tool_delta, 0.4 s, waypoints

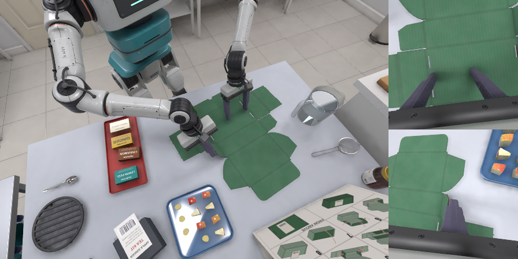R 46 675 251, 39 90 -17, -83 27 -49, 0. L 171 718 466, 14 96 -23, -85 0 -53, 89. Base. Camera 1496, -3 88 47, 100 4 0

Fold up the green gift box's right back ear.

R490439528499500500501 L495500511500499500501 B500500500
